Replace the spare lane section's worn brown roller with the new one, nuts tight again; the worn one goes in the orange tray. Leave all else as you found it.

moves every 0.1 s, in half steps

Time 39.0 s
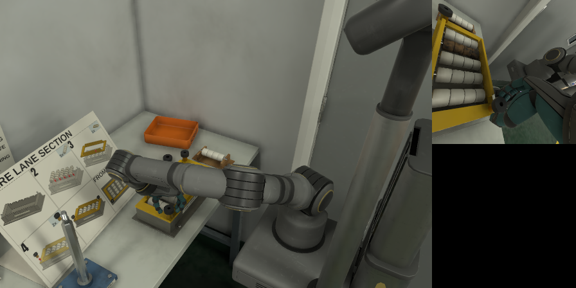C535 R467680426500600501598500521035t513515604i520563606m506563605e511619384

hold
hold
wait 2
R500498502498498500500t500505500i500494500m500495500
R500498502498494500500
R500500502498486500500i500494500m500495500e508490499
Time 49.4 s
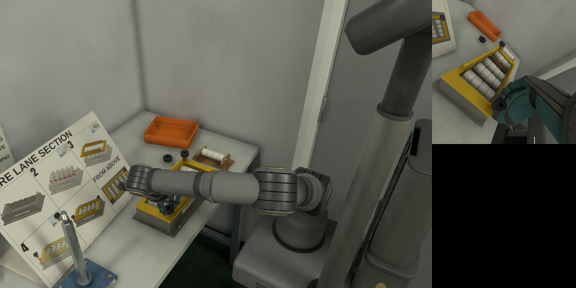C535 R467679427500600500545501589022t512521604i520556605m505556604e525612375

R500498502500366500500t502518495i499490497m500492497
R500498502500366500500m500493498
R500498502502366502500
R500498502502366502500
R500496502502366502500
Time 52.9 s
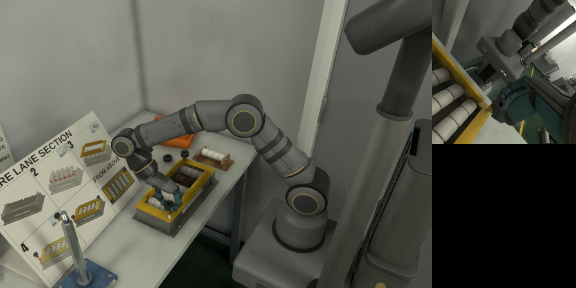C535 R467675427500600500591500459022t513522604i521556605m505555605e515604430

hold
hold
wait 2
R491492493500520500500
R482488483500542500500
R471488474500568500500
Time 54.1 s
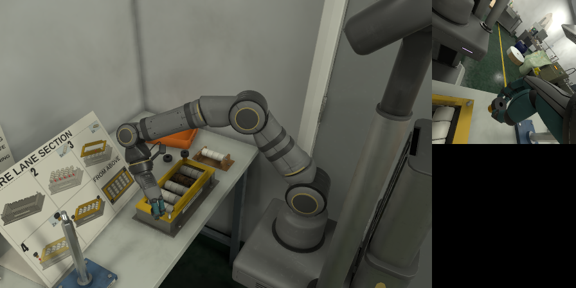C535 R458673418500600501538500407022t513522604i521556605m505555605e518601431

R470514471498606502500
R473524474500606502500
R480534481500606500500
R486544486500604500500
R493554493500602500500
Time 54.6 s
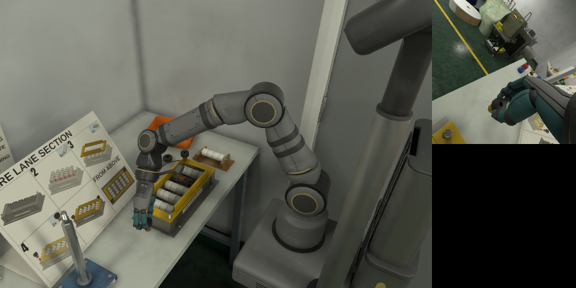C535 R453679413501600500464500407022t513522604i521556605m505555605e527595428

R498562498500596502500
R502566502500570502500
R503566505502540500500
R501556504502516500500
R502542502
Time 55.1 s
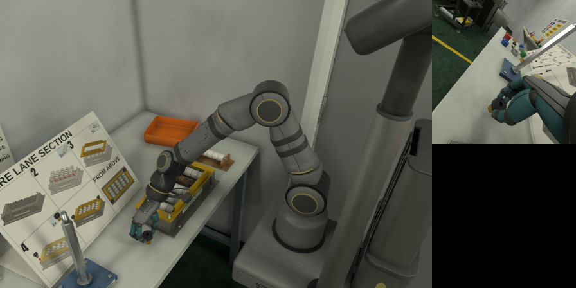C535 R452692412500600500426500432022t513522604i521556605m505555605e528594427

R502524500
hold
hold
hold
R500500502t501509498i499494499m500497499
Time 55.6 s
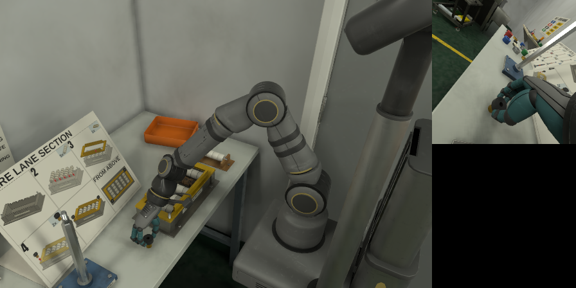C535 R452695412500600500426500433022t513522604i521556605m505555605e527595428

R500498502t501500500i500499500m500499500
R500496502t500499500i500501500m500501500
R500492500t500499500i500502500m500502500
R500468500500502500500t500499500i500503500m500503500
R500438502500508500500t500498500i500503500m500503500
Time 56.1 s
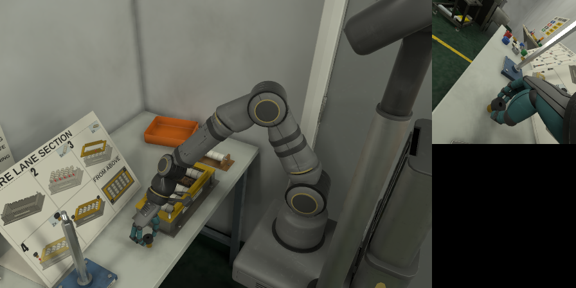C535 R452692412500600500426500433027t513519604i521559606m505558605e528594428

R500406502500534500500t500492500i500509500m500508500
R501388506500564500500t500493500i499508500m500508500
R506396517498582500500
R510412532498588500500m501503500
R512432544498586500500
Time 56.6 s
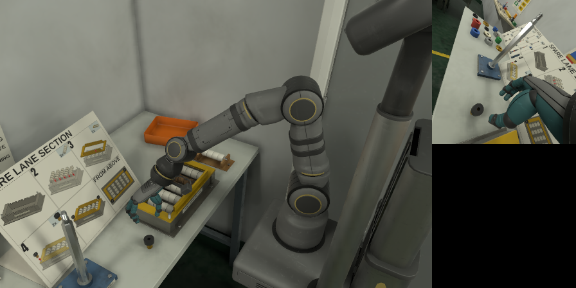C535 R453673415500600500404500474042t513512604i520567606m505566605e544587419

R512454556500588500500
R515472565500588500500
R518488571500592500500
R519494577500598500500
R518498583502606500500
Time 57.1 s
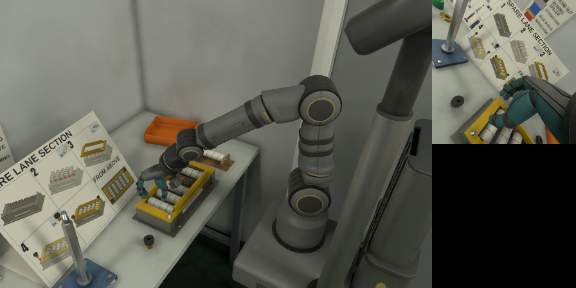C535 R457668429500600499407501537042t513512604i520567606m506567605e552585417

R520500588502614500500
R519500592502620500500
R521500594502626500500
R523500594502628498500
R525502594502628498500
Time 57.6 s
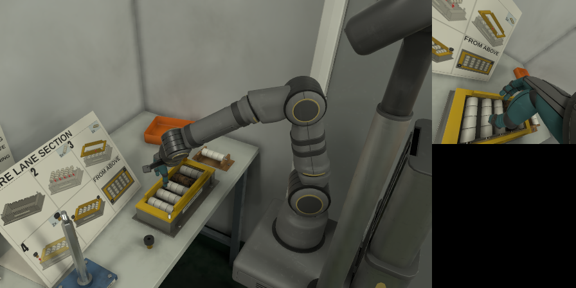C535 R461667447499600499469501595042t513512604i520567606m506567605e545587418

R525502592500628498500
R525502594500628498500
R525502596500628498500
R526504599500626498500
R528502603500626498500
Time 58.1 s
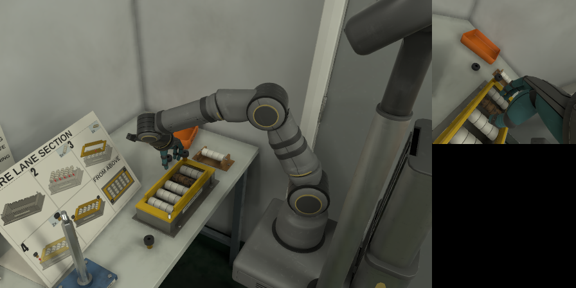C535 R466667467499600500556501583042t513512604i520567606m506567605e527594424

R531502609500622498500
R530502615500618498500
R529502609500602500500
R527502597500584500500
R520500574500558500500
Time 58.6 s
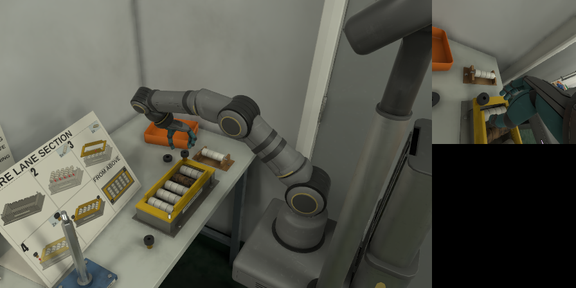C535 R472668489500600500598500520042t513512604i520567606m506567605e513609438

R515500553500538500500
R508500529
R504498515
R501498504500502500500
R500498502
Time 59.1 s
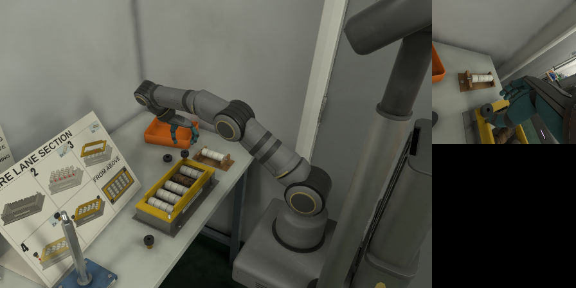C535 R473668494500600500600500508042t513512604i520567606m506567605e511616444

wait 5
R500500498
hold
hold
hold
hold
